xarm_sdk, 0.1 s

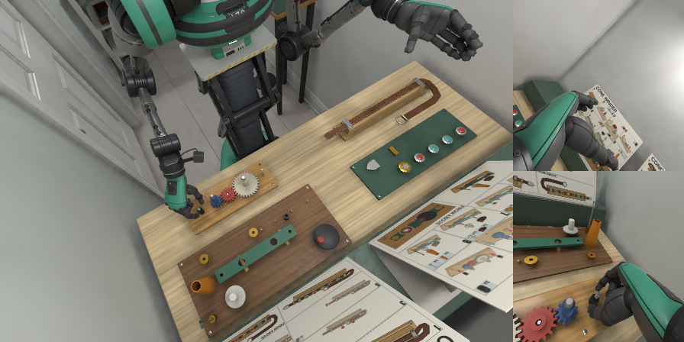R 374 -352 47, 22 20 -95, 71 -70 2, 15, tips 15 25 124, 16 68 125, 7 43 73, -10 40 65, -22 40 59. L 486 260 391, 80 -60 -5, -60 -80 -2, 96, tips 15 12 123, 21 -106 124, 4 -106 125, -13 -107 122, -28 -104 102. Base. Camera 684 -247 770, -40 14 -91, 51 86 -9
right.set_servo_cartesian([373.6, -351.6, 46.8, 178.9, -17.5, 45.7])
right.set_gripper_position(136)
right.move_thumb(15.0, 25.3, 124.3)
right.move_index(15.6, 68.3, 125.2)
right.move_middle(6.6, 43.0, 72.9)
right.move_ring(-10.1, 39.9, 64.9)
right.move_little(-21.8, 39.7, 58.7)
left.set_servo_cartesian([486.0, 259.7, 391.4, -151.7, -87.0, -65.0])
left.set_gripper_position(850)
left.move_thumb(15.1, 12.0, 123.1)
left.move_index(21.1, -105.6, 124.2)
left.move_middle(4.0, -106.2, 125.3)
left.move_ring(-12.6, -106.9, 121.5)
left.move_little(-28.1, -104.4, 102.2)
base.move(0.0, 0.0, 0.0)

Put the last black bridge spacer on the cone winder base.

right.set_servo_cartesian([376.3, -349.3, 82.7, 179.0, -17.8, 47.0])
right.set_gripper_position(162)
right.move_thumb(15.0, 23.3, 124.3)
right.move_index(14.7, 70.3, 125.2)
right.move_middle(6.5, 43.5, 74.0)
right.move_ring(-10.3, 40.1, 65.4)
right.move_little(-20.7, 39.6, 59.4)
left.set_servo_cartesian([486.0, 259.8, 391.4, -151.8, -87.0, -64.9])
base.move(0.2, 0.1, 0.0)
